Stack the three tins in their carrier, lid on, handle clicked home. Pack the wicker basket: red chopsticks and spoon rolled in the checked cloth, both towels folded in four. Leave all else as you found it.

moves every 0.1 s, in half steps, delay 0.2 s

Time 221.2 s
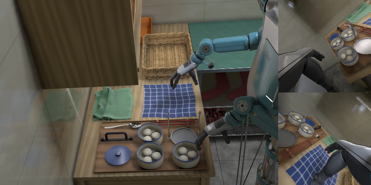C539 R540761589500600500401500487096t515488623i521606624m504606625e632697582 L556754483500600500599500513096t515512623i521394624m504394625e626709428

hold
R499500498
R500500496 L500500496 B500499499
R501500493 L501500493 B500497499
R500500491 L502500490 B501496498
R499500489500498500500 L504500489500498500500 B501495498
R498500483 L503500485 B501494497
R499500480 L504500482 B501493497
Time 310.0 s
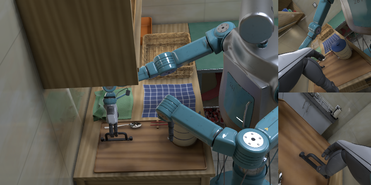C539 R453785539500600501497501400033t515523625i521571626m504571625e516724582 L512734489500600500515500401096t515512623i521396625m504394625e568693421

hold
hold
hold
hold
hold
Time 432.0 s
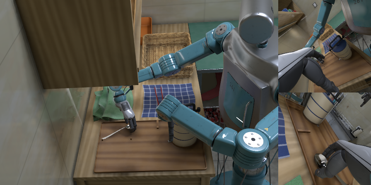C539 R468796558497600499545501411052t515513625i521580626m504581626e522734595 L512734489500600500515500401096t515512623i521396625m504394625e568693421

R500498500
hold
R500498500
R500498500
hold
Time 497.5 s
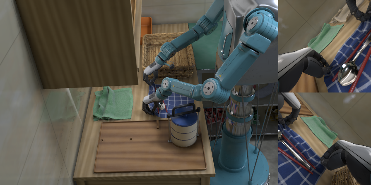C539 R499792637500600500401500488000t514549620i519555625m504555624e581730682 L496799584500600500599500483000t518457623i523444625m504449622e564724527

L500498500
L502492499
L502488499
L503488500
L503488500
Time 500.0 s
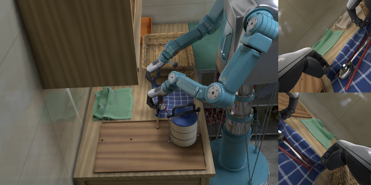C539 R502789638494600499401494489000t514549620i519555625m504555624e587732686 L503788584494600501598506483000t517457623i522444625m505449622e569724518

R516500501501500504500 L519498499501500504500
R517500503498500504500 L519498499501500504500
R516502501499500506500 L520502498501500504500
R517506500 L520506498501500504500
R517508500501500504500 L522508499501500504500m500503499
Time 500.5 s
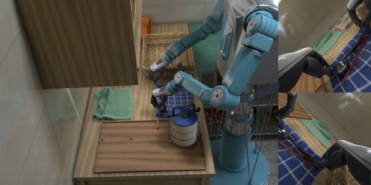C539 R506789638489599498401489489000t514549620i519555625m504555624e592733687 L508787583490599502598511483000t517457623i522444625m505449622e573725516

R518508502499500506500 L522508499501500504500
R518508502499500506500 L522508499501500504500
R517508500 L522508499501500504500t501479490
R514510500500500503500 L519512499
R514512500 L516514498
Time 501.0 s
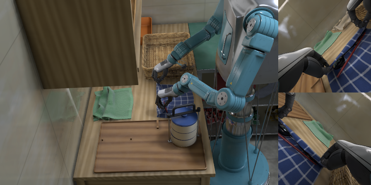C539 R511791638485599498402485489000t514549620i519555625m504555624e598734688 L513789583485599503597515483000t517457623i522444625m505449622e578727514

R513512501500500503500 L514514500500500503500
R513512501 L514514500e507502500
R513512501 L514514500
R512512499 L513512498
L509508499
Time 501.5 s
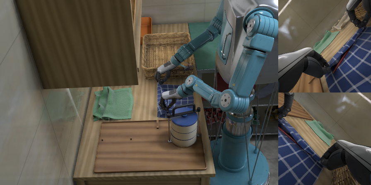C539 R514794638483599498402483489000t514549620i519555625m504555624e602735688 L517793583484599503597517483000t517457623i522444625m505449622e581728514

R503502500
L500500500501500502500
hold
hold
R503502500 L503502500
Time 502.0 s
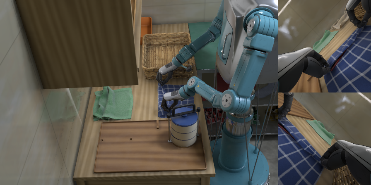C539 R516795638483599498402483489000t514549620i519555625m504555624e602735687 L519794583483598503597517483000t517457623i522444625m505449622e582729514

R507506500 L507506500
R510506500 L510506500
R510506500 L512506499
R507506500 L512506499
R507506500 L509506499
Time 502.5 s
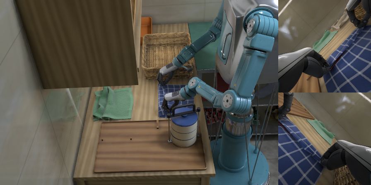C539 R517796638483599498402483489000t514549620i519555625m504555624e604735687 L520795583483598503597517483000t517457623i522444625m505449622e583729514

L504504499
hold
hold
R503500500 L504500499
R506498501t503508497i501488495m501496498 L507498500t500486494i499513495m499500500
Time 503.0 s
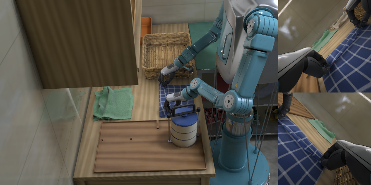C539 R518797638483599498402483489000t514549620i519555625m504555624e605735687 L522796583483598503597517483000t517457623i522444625m505449622e584729514

R508498501t502495501i501498498m500502500 L509498499t499500499i499503499m500494502
R508498501t501488504i501503500m500504501e504498509 L506498498t498507501i499499500m500493503
R508498501t501481504i500509501m500509501e503498508 L506498498t498514501i499492500m500487502
R507496500t501488503i501505501m500504501e506498505 L507496500t498510501i500495500m500495501
R507498500t500490500i500508500m500507500e507498503 L507496500t499509501i500492500m500493500
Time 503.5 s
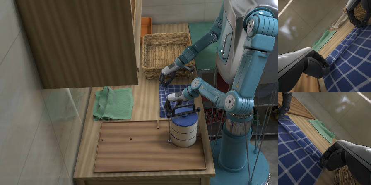C539 R520796638483599498402483489000t515541623i521556625m504557625e606735689 L524796582483598503597517483002t516460623i521444625m504443625e585729513

R508496501t500498500i500501500m500501500e508498504 L509496499t500503500i500497500m500498500
R510490500t500494500i500506500m500506500e509498506 L512490499t500507500i500492500m500493500
R512482499t500491500i500509500m500508500e510498510 L512482499t500508500i500492500m500492500
R514476500t500492500i500508500m500508500e511496512 L514478500
R516476498t500499500i500501500m500501500e511496512 L514478500499500498500t500502500i500499500m500498500
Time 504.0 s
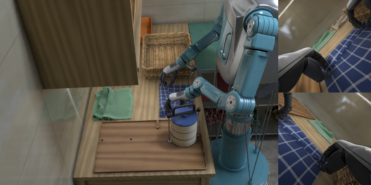C539 R522794638483599498402483489022t515528624i521565625m504565625e608734690 L526794582483598503597517483025t515473624i521433625m504434625e586729511

R525480497502498496500t500497500i500503500m500503500 L519480499498502494500t500505500i500495500m500495500
R537482493501498492500t500492500i500508500m500508500 L523482498497504490500t500509500i500491500m500491500
R540482491501496487500t500490500i500510500m500510500 L526482499499506488500
R542482490501496487500 L527484500498506487500
R543482491502496486500 L526484499496506488500
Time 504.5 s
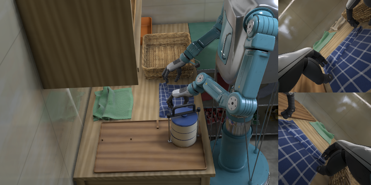C539 R529789637487599498402487488041t515519624i521575625m504575625e611733693 L531788582488599502597512481045t515483624i521423625m504423625e587727508

R540484491503498488500 L523486498497506490500
R524490495 L514492500500504493500e491492491
R509496499500500497500 L506498501
R500500500499500498500
hold
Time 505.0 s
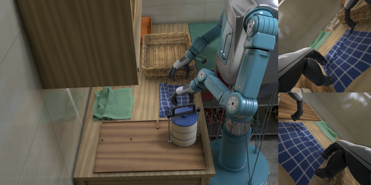C539 R539785635496600500401496485051t515514624i521580625m504580625e613733694 L537785581497600501597504477051t515486624i521420625m504420625e585726506

hold
hold
R522518496 L513518498
R543538491 L526536496
R553546489 L535546494
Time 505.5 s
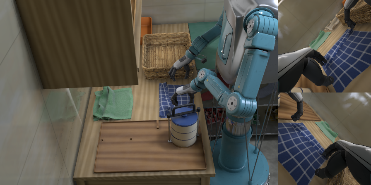C539 R540786635497600499401497485051t515514624i521580625m504580625e614733694 L538787581497600501597504477051t515486624i521420625m504420625e586726506

R549544489 L532544497
R530532493 L519534499
R510520497 L506520498
R502514499 L500512500
R500514500 L500512500
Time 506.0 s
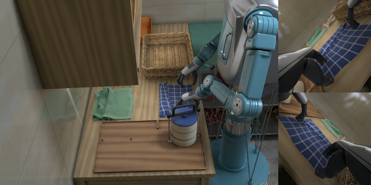C539 R549796633496600499401496485051t515514624i521580625m504580625e622733692 L544796580497600501597504477051t515486624i521420625m504420625e592728507

R501512502e494500502 L500512500
R498510501 L500512500
R498508501
R500504500 Lt501500500
hold
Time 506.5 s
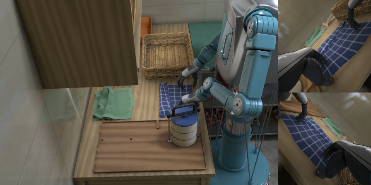C539 R549798633497600499401497485052t515513624i521580625m504580625e621733691 L544798581497600501597503477052t514486624i521420625m504420625e592728508

hold
R500504500t500504500i500498500m500499500 L499506498t501497500i500501500
R497504500t501509500i500495500m500497500 L497506500t502491500i500506500m500503500
R496504501t501517498i500490499m500495499 L496506501t502482498i500511499m500505499
R493504500t502520497i500489498m500494499 L494506499t502480498i500511499m500506499
Rt502524494i500486497m500491498 L492506499498500501500t503476495i499513497m500508498
R494502499t501514497m500492499 Li500510498m500508499
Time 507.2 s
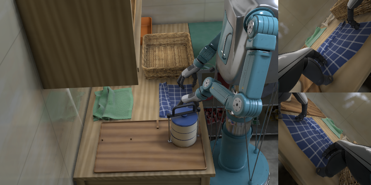C539 R549798633497600499401497485032t516526623i521571624m504575624e621733691 L544799581497600501597503477033t515475623i521430624m504424624e591729508

Rt499488503i500506502m500500501 L494502499t499511503i500495502m500501502
R497500500t498485505i500508503m500501502 Lt498515504i501493503m500499502
R497500500t499487503 L496500501i500492503m500499502
R497502500t499495501i500499500m500498500 Lt499506501i500499500m500502500
R497504500 L498504501t499504501i500501500
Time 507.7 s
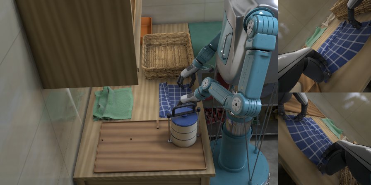C539 R548798633496600499401496485028t516528624i521571626m504571625e620733691 L542798581497600501597503477028t516472623i521430626m504429625e591729508

R497504500t500500501i500497500m500497500 L500504500t500501501i500504500m500503500
Rt500502500i500498500m500499500 L497504500t500497500i500504499m500501499
R497504500t501510498i500494499m500498499 Lt501487497i500510497m500505498
R496504501t502518495i500489497m500495498 L497506500t502477493i499515495m500508497
R494504502t502525491i499485495m500492497 L496504501t502477492i499514496
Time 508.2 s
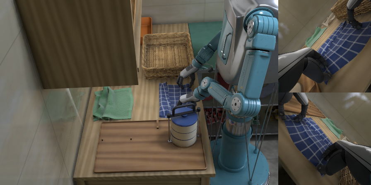C539 R547798632497600499401497485025t515527624i521566625m504568625e619734691 L542798581497600501597503477022t515471624i521436624m504433624e590729509

R496502501t502519493i499488496m500493498 Lm500506499
Rt501511496m500495499 Lt501492498
Rt501503500i500497500m500499501 Lt501499501i500504499m500501501
Rt500499501i500498500 Lt500503502i500502500
Rt500497502i500499500 L499502498t500505503i500501501
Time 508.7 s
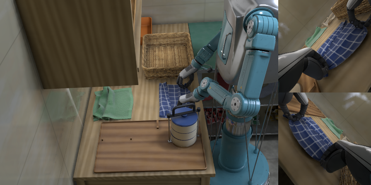C539 R546799633497600499401497485000t516545620i520558623m504560623e619734690 L541799581497600501597503477000t516453619i520444623m504441623e590729509

Rt500496502m500501501 Lt499506503i500499501m500500501
Rt500495502i500501501 Lt500506503i501499501m500499501
Rt499495502i501502501m500501501 Lm500500501
Rt499496502 Lt500504502i500498501
hold
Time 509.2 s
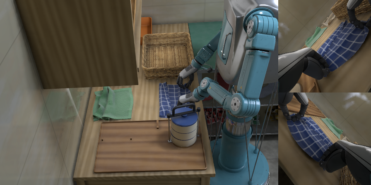C539 R546799632497600499401496485006t516539622i521559624m504561624e619734690 L541799581497600501597503477003t516460622i521443624m504440624e590729509

Rt500497501i500501501
Rt499490502i500504501m500502501
Rt499487502i500505501m500503501 Lt500504501
Rt499486502i500505501
Rt500488501
R503504500t500490501i500501500
hold
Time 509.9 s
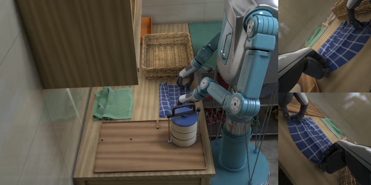C539 R546798632496600499401496485019t515531624i521564626m504564625e619734690 L541799581497600501597503477004t516460623i521442625m504440625e590729509

hold
hold
Rt500503501i500497500m500498500 Lt499504501m500500501
Rt500505499i500496499m500498499 Lt499505501i501498501m500499501
R500504500t501514496i499491497m500495498 Lt499507502i501496501m500498501
Rt502524492i499485495m500491497 L500504500t500507501m500497500
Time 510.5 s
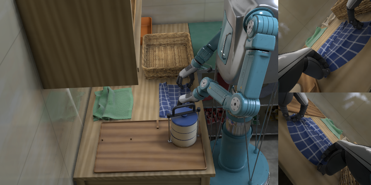C539 R546798632497600499401497485021t515527625i521563625m504564625e619734691 L541799581497600501597503477005t516461623i521442625m504440625e590729509

Rt503523492i499486495 L500504500t500507501i500497500
Rt502514495m500494498 Lt500508501i500498500
Rt501507498i500494498m500498500 Lt500508501
Rt501509497i500492497m500498500 Lt500501501i500501500m500501500
Rt502510496i500490497m501497500 Lt501489497i499508497m500504498
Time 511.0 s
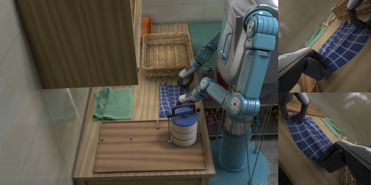C539 R546799632497600499401497485000t516543621i520555623m504554622e619734690 L540798581497600501597503477013t515466623i521438625m504438625e590729509

Rt501507498i499491498m500498500 L500504500t502479493i499514495m500507497
Rt500504499i499494498m500499500 Lt503477491i499515494m500507497
Rt500501500i500496499m500500501 Lm500505498
Rt500500501i500497500 Lt502489495i500509497
R498500501t501504499i500494498m500499500 Lt502489495m500503500
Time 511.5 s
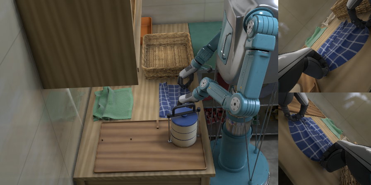C539 R546799632497600499401497485000t515542622i520555624m504553623e619734690 L540799581497600501597503477000t515454620i521446623m504444622e590729509

R497500500t501509497i499492497m500497499 Lt503488495i499511496m500503500
Rt502515494i499488495m500495498
Rt502518492i499486494m500494497 L498500501t503487494i499512495m500503499
R498500501t502518492i499485494 Li499513495
Rt503519492
Rm501495498 Lt503486494m501503499
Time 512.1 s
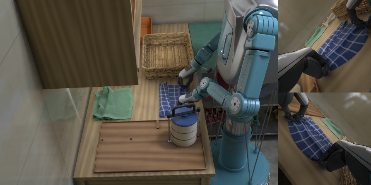C539 R546799632497600499401497485000t515542622i520554625m504552623e618734690 L540799581497600501597503477000t515453620i521446624m504447622e590729509

Ri500484493m501494498
Rt503520491 Li499513494
hold
Lt503485493m500503499
Ri503483493 Li500514494
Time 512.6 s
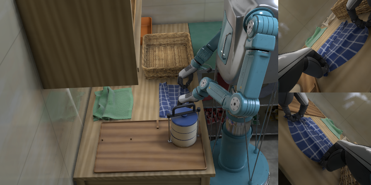C539 R546799632497600499401496485000t513542622i517554625m504552624e618734690 L540799581497600501597503477000t515453621i520446624m505448623e590729509

hold
hold
Rm500493497 Lm500504498
R500498500 L499500498e493496497
R500488500t502521491 L499492498
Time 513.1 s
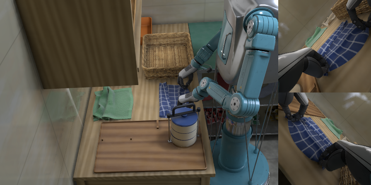C539 R546799633497600499401496485000t516542623i526551625m504551624e618734690 L540799581497600501597503477000t515452621i522447624m505448623e590729509

R498478501500500497500 L499484498500498497500m500503499
R498474504 L500480497499498496500
R498472504500500497500 L500480497
R500474503502500496500t502521490 L500482497499498498500
R496472505502500496500 L499482498499498496500
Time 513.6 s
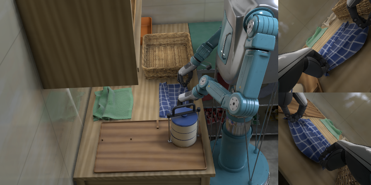C539 R545793633498600499401498485000t516543623i526551625m503551625e618733692 L540795581499600500597501477000t514452621i522447624m504449623e588728508

R486468505499500496500 L492478499499498496500
R475464503499502496500 L483476500499498496500
R470464502501502494500 L480476500499498496500
R470464502 L480476500499500496500
R471462504502500496500 L482476498499500496500
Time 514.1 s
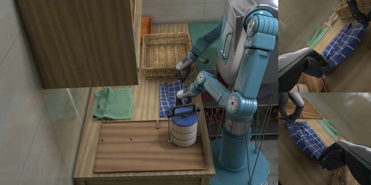C539 R541785634503600500401503486000t516543623i526551625m503551625e613733693 L538789581502600500598498479000t514452621i522447624m504449623e585726507

R471464504501502494500e460500499 L480476500498498494500
R462472502500502493500 L474480499498498494500
R456480504501502492500 L468484501498498494500
R454482504503502493500 L468488501499498491500e467490509
R455484503503502493500 L468488501499498491500
